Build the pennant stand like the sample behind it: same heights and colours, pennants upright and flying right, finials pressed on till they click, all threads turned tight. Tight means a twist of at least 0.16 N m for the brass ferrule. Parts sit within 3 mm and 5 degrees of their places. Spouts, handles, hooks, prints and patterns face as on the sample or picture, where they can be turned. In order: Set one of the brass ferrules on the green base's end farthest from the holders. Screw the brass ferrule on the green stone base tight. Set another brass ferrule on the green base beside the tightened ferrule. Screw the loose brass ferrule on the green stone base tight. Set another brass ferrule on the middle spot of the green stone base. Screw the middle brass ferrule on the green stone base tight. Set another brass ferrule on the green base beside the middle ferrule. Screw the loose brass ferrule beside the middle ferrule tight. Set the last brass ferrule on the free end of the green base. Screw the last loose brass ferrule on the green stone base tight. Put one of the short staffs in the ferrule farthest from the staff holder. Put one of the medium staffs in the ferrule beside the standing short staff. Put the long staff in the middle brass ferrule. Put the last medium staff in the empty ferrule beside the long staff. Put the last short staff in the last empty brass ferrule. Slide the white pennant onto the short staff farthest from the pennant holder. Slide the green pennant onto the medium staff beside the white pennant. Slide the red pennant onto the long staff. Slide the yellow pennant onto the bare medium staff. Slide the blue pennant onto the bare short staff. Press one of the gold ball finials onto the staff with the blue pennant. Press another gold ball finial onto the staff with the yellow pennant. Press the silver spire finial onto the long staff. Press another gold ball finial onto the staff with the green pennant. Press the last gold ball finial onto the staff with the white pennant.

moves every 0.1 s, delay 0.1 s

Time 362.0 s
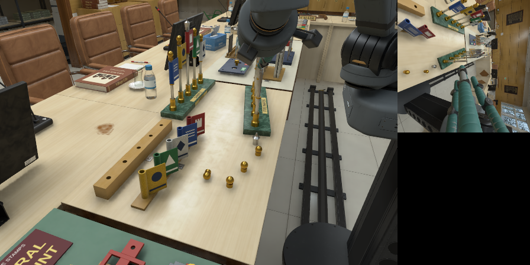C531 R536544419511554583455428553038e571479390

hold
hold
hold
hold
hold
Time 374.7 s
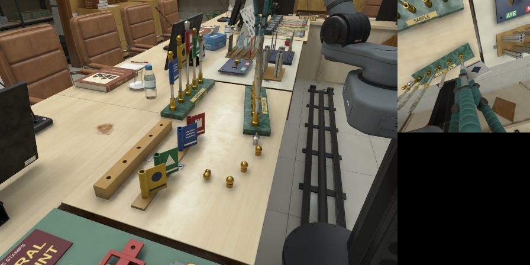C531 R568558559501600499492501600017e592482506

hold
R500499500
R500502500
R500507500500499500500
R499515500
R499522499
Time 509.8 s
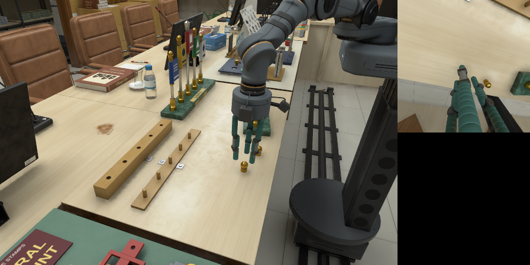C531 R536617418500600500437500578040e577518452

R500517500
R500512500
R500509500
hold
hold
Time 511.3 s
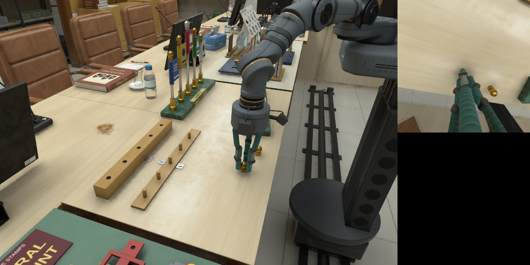C531 R537626418500600500437500578020e576524451

hold
R500490500
R501479501
R504468507
R509463516
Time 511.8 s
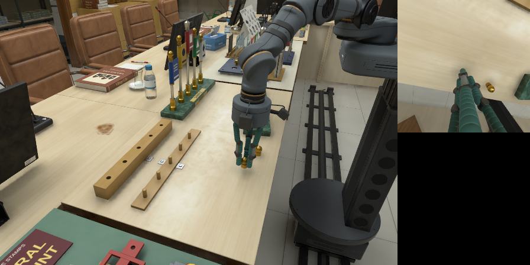C531 R537620418500600500437500578020e577520451

R516463528500499499500
R522467538500498499500
R525470543501498499500
R526471543501498499500
R525471542501498499500
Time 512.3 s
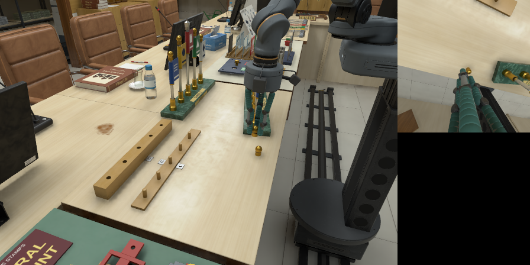C531 R548601437499600499435500576020e584488467

R525470542501498498500e520462529
R525470543501498498500e522465530
R525471542501498499500e524469533
R525471542502498499500
R525471542
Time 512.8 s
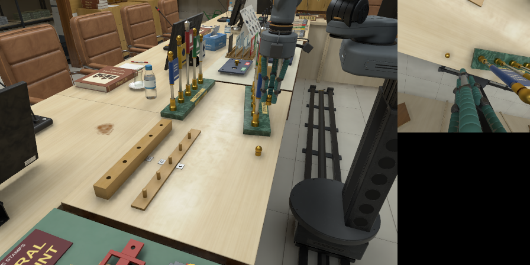C531 R562585460499600499432500573020e597470484

R524470542501498499500
R524470542
R524471543501498498500
R525471542501498498500
R524470542501498499500
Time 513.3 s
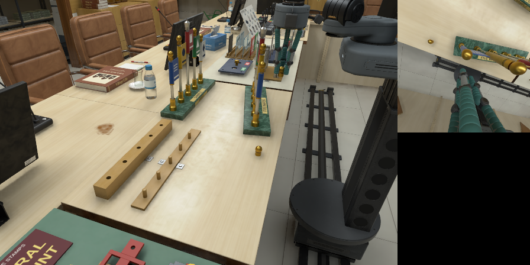C531 R575569482499600499430500571020e616460506

R524470542501498499500
R524470542501498499500
R523472541
R518477533501499498500e527503529
R513483524501499498500e510501532
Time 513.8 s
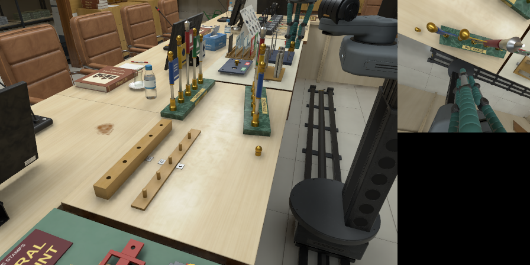C531 R587554503499600499428500569020e639460525

R509486520e502499536
R508487520500499499500e503499534
R507485524500498499500e507500529
R503482531500498500500e509500524
R492484535500498500500e503497517
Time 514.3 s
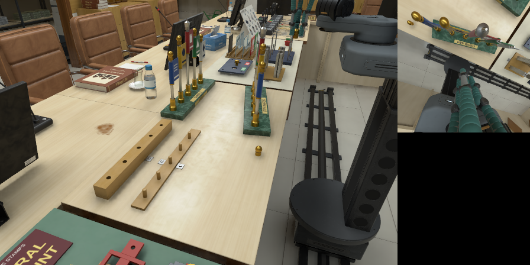C531 R591546516500600500426500567020e643460542

R480488535e492496510
R468494532501499499500e478497504
R459497529501498500500
R455501527
R456504526500498501500
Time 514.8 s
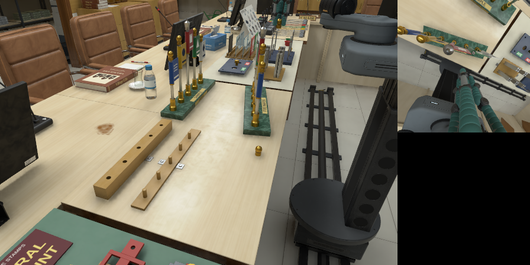C531 R574543533501600500424501565020e630459544

R468509519
R484514510501499502500
R495512502
R500506499
R500502499
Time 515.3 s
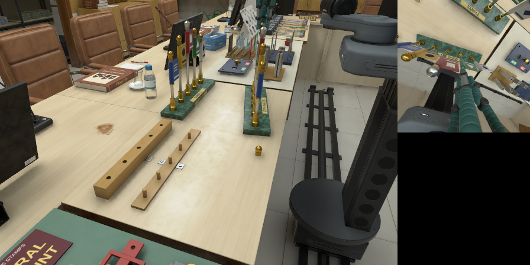C531 R566548538500600500423500563020e622461544

hold
hold
hold
hold
R500503500
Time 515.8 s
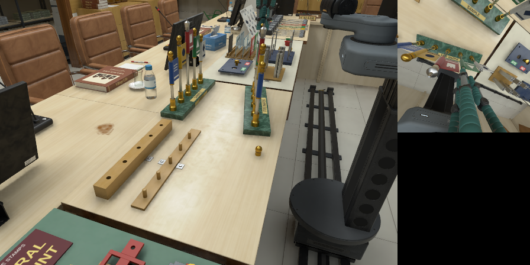C531 R566548538500600500423500563020e622461544

R500505500
R500506500499500500500
R500506500
R500506501
R500505501500500501500
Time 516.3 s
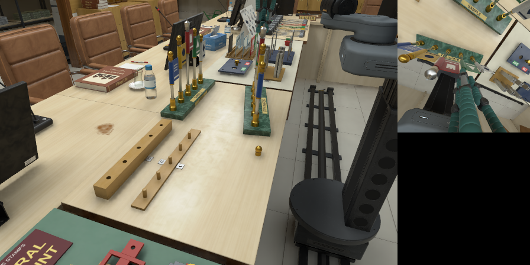C531 R565551538500600499423500563020e622461544

R500505501
R501505500
R500505500
R500505500
R500505500499500500500
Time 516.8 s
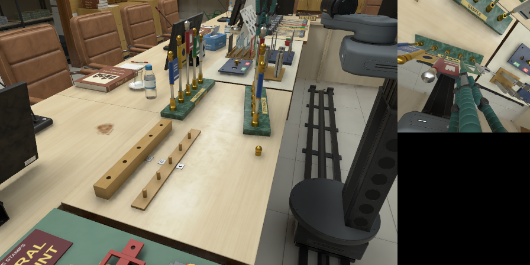C531 R566554538499600499423500563020e621461544

R500505500
R500505500
R500505500
R500505500
R500505500
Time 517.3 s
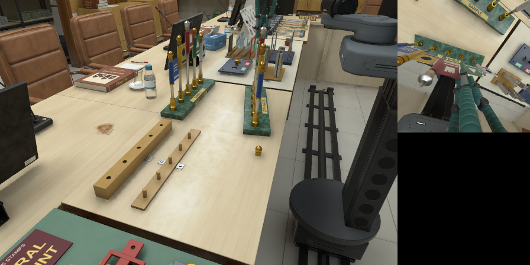C531 R565557538499600499423500563020e621461545

R500505500
R500505500
R500500500
hold
hold
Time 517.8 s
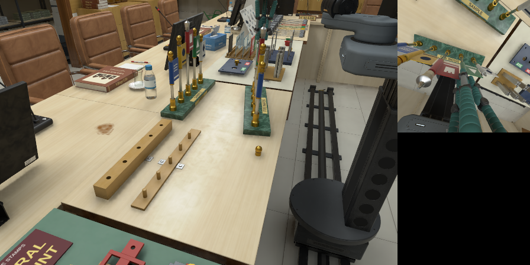C531 R565558538499600499423500563020e620461545

hold
hold
hold
hold
R500501500
R500502500501500501500
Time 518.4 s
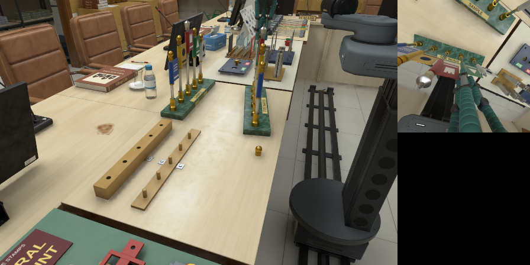C531 R565558538499600499423500563020e620461545

R500504500
R500506500
R500507501
R500509501
R500511501
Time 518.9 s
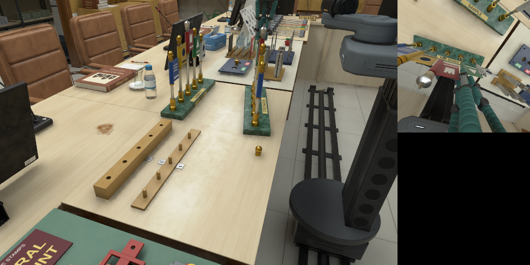C531 R565558538497600499423498563020e621461545

R501512500
R501513500
R500514501
R500511501
R500507501500500499510
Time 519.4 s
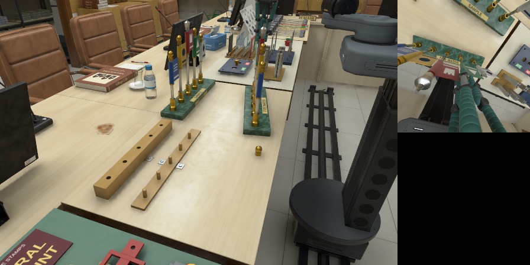C531 R565559538497600500423498563020e620461545

R500504500
R500498500
R501494500
hold
hold
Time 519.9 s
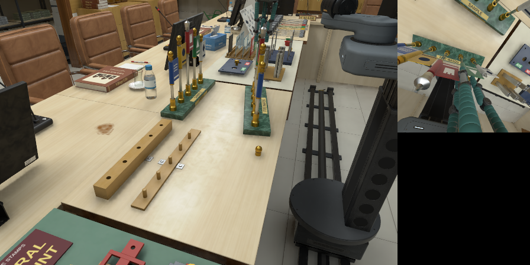C531 R566559538498600500423499563031e621461545

R499500500
hold
hold
R500490500
R502480499500500500509
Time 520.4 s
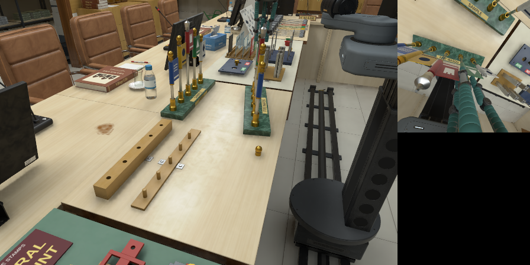C531 R565558538498600499423499563031e621461545

R511474495
R523473489
R536478481500499499500
R544484476
R544490473
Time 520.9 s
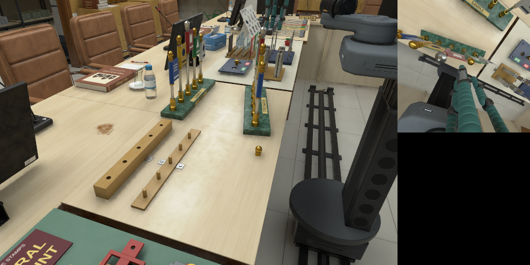C531 R577546532498600499422499563040e632459545

R539494472e525501512
R530501470500499499500e509500511
R519508468e495499503
R505518465e482499491
R494525462e472500481
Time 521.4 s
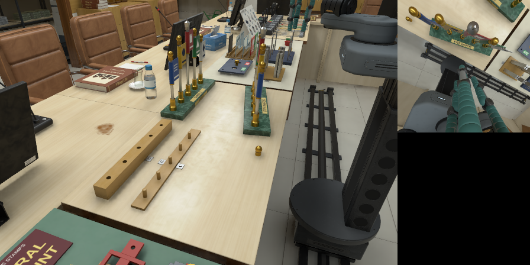C531 R592547515498600501421498562040e640459547

R486531461499499499500
R482534461499499499500
R479535459
R477536459
R477536460499499501500
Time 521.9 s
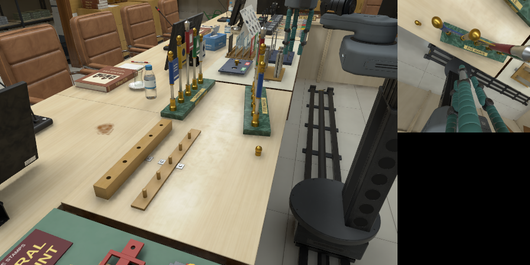C531 R583565494500600501421499561040e620462529

R478535460
R478535460
R478536460
R477536460499499500500
R477536460
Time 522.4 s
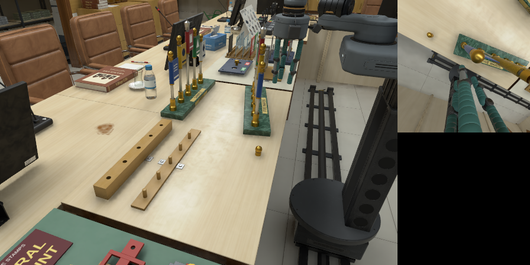C531 R571583473500600501420500560040e603474507

R477536460
R478536460
R478536460
R477536460499499501500
R478535461
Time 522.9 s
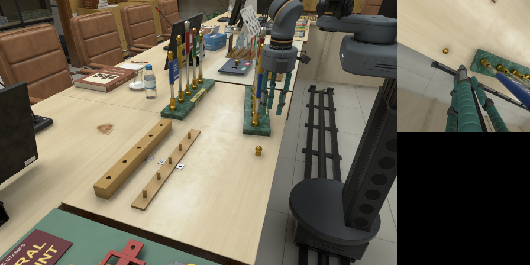C531 R561600454501600501420500560040e591487490

R479533463
R483526471
R488518480
R493510490
R497505496499499501500
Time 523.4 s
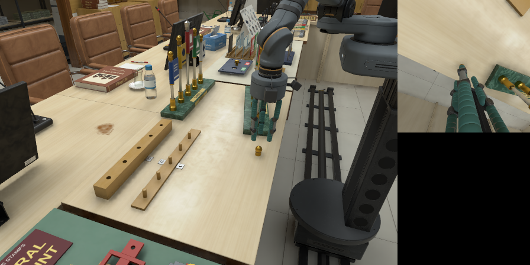C531 R552613439501600501419500559040e582505474

hold
hold
hold
R500505500
R500510500
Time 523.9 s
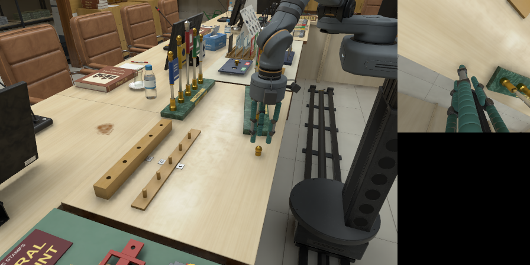C531 R552614438500600500419500558040e583505474

R500516500500501500500
R500520499
R501520500
R500516500
R500512500
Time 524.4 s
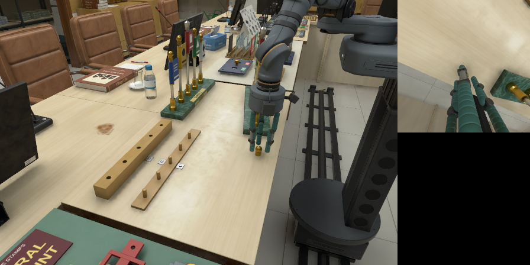C531 R552623438500600500419500559040e581511472

R500509500
hold
R500501500
R500500500499500500470
hold
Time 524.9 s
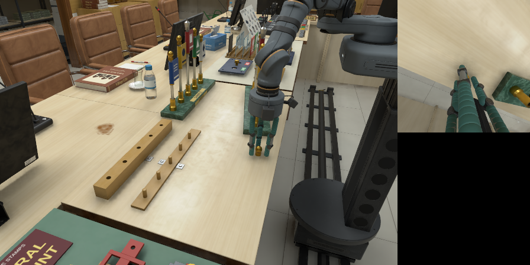C531 R552626438500600500419500559039e581513472

hold
hold
hold
hold
hold
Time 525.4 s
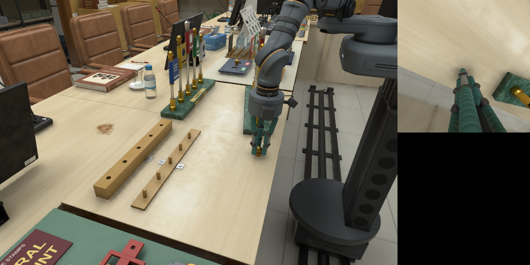C531 R552626438500600499419500559021e581513472

hold
hold
hold
R500491500
R501480501
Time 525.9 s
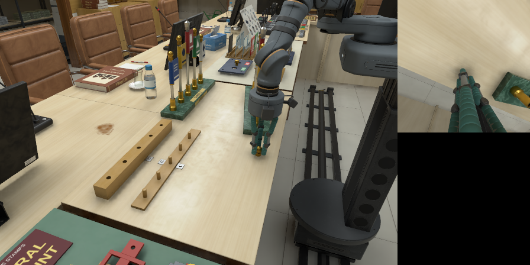C531 R552625438500600499419500559020e581512472

R504467504
R508458509501501500500
R514454517
R520455523501502500500
R522457526
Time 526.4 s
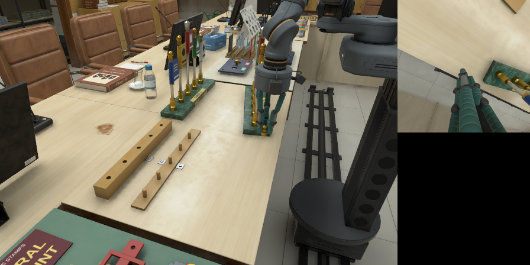C531 R557604445498600499420499560020e588494481

R523457527501502499500
R523457526501502498500
R522456526501502498500
R522456526501502499500
R523457526501502499500
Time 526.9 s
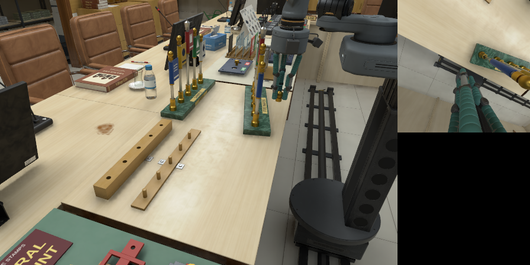C531 R568583457499600499422500563020e598478494

R523457526501502499500
R522457526501502499500
R522456526501502499500
R523456526501502499500
R523456526501502499500
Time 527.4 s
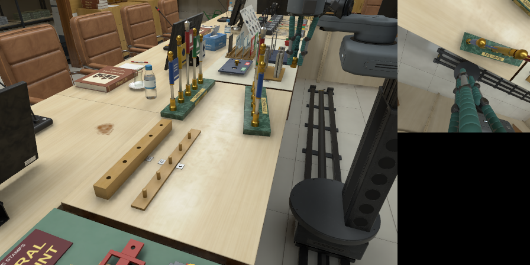C531 R580559471499600499424500565020e613464513

R522458526501502499500
R518463528501502499500
R513469531501502499500
R507477535501502499500
R501486539501502499500
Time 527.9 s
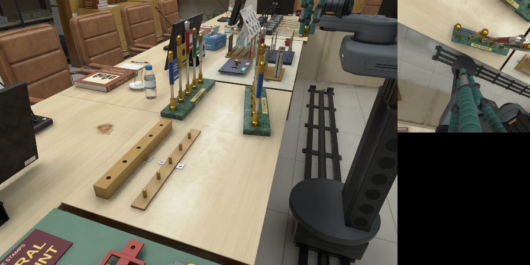C531 R590539488499600499427500568020e629459534

R494497544501502499500
R489505548501502499500
R485510549
R483512551501502500500
R482513551
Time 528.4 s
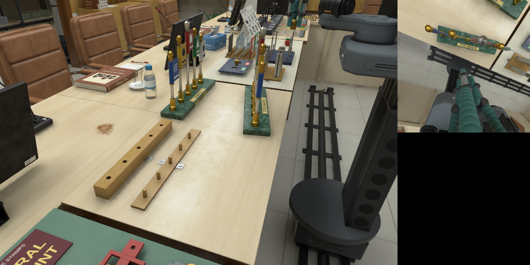C531 R584541513500600499429501570020e634459543

R483513551501502501500
R483513551501502501500
R483513551501502501500
R482512550501502501500
R482513550
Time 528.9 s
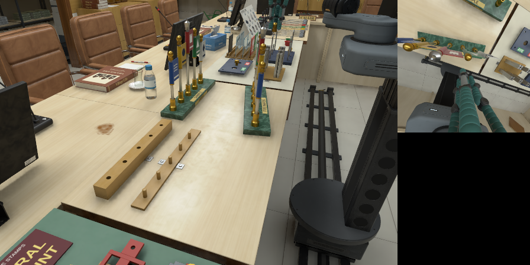C531 R575548540500600499431501573020e632459548

R484514547501502500500
R486515541
R490517526501501501500
R495517511501501501500
R499511502
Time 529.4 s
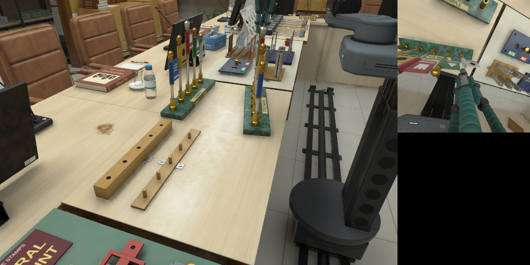C531 R569556558500600499433501574020e625462553

R500505499
hold
hold
hold
R500501500
R500503501
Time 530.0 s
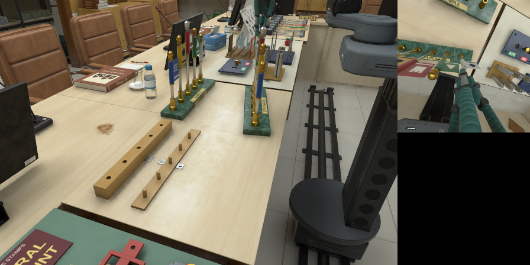C531 R569558558500600500433500574020e624462553

R500504501
R500504501
R500504501
R500505501
R500505502500500501500
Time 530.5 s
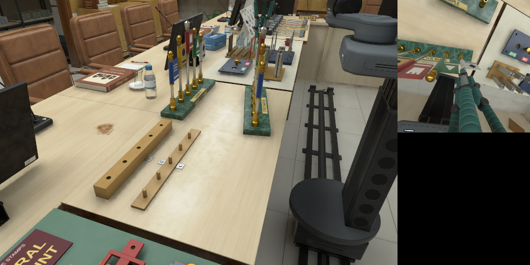C531 R569561559500600500433500574020e623463554

R500504502
R500504501
R500504501
R500505501
R500505500
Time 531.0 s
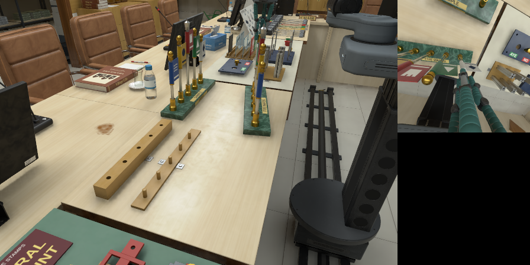C531 R569563560499600500433499574020e622463554

R500505500
R500505500
R500505500
R500505500
R501505500
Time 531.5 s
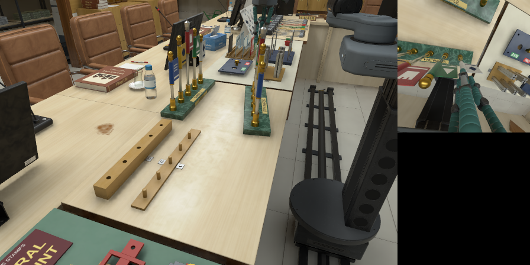C531 R569566559499600500433499574020e621463554

R500505500
R500505500
R500505500
R500504500
R500500500
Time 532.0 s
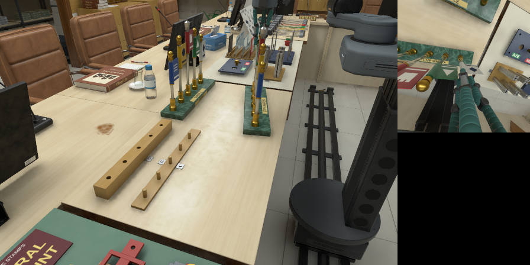C531 R569568559499600500433499575020e620464555

hold
hold
hold
hold
hold
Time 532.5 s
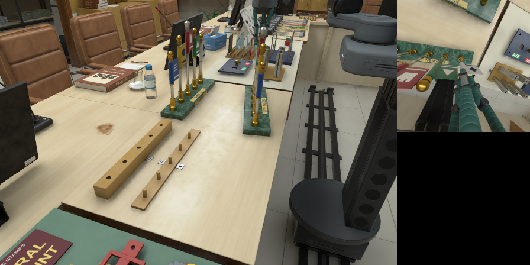C531 R569568559499600500433499574020e620464555

hold
R499501499
R499501498499500500500
R499502497
R499503498
R499505499
R499506500
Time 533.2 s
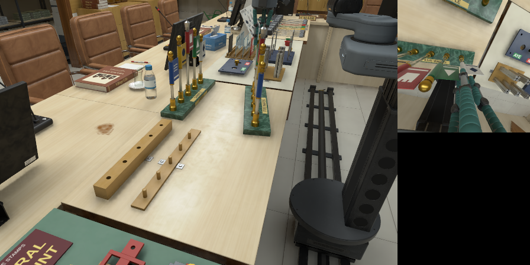C531 R569568558499600499433500575020e620464554

R500508500
R500510500
R500511500
R500513500
R500514500
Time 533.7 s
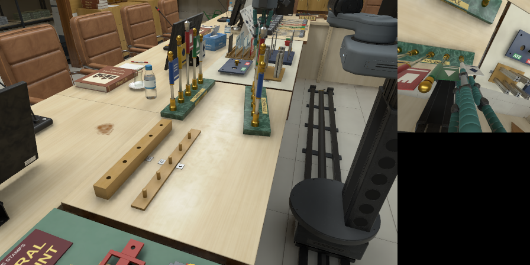C531 R569569558498600499433499574021e619464554

hold
R500507500
R501504500500500499510
R500502500
R500498500
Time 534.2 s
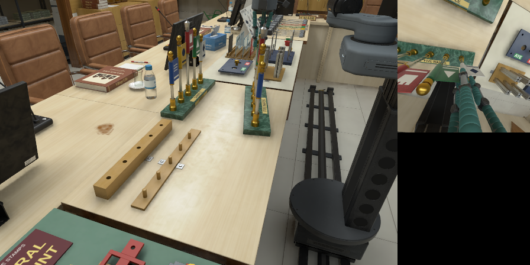C531 R569570558499600499433500574025e619464554

R501495500
hold
R499500500500500500490
hold
R500500500
